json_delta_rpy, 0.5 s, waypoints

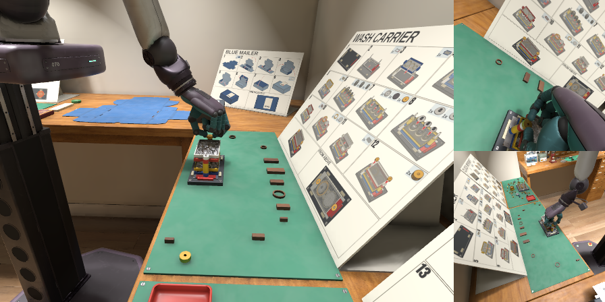R 503 55 950, -1 0 -100, 99 12 0, 4, tips 16 33 107, 19 60 109, 7 44 72, -10 41 65, -22 40 58. Base. Camera 690 -547 1186, -21 89 -39, 97 24 3

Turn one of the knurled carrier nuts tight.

{"arm": {"position": {"x": 0.4, "y": 0.9, "z": -0.7}, "grip": 0.09, "thumb": {"thumb_x": -1.7, "thumb_y": -3.0, "thumb_z": -0.9}, "index": {"index_x": 2.7, "index_y": 3.5, "index_z": -0.3}, "middle": {"middle_x": 0.0, "middle_y": 0.0, "middle_z": 0.1}, "ring": {"ring_x": 0.0, "ring_y": 0.0, "ring_z": -0.8}, "little": {"little_x": 0.2, "little_y": 0.0, "little_z": 0.1}}, "base": {"forward": -0.2, "left": 0.0, "turn_left": 0.0}}
